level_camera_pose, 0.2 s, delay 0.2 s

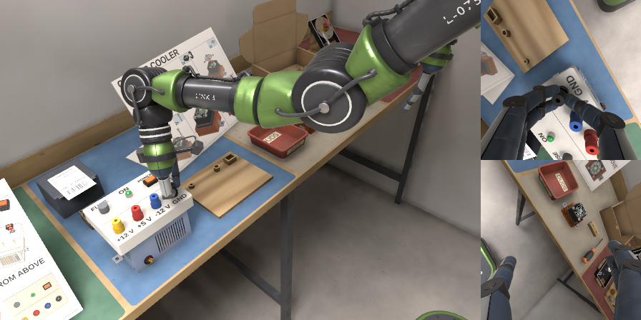R 364 486 888, -44 81 39, -21 -51 83, 126, tips 0 -75 146, 12 74 147, -12 74 147. L -189 562 615, -2 97 23, 10 23 -97, 5, tips 0 12 143, 12 -10 146, -12 -10 146. Base. Camera 703, -4 63 78, 100 7 0
R591621472456581539479449583126t500500500i500500500m500500500 L453640404498597523510523403005t500500500i500500500m500500500 B500500500

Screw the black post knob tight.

L452640404507598521465522409000t500482492i500516493m500514494
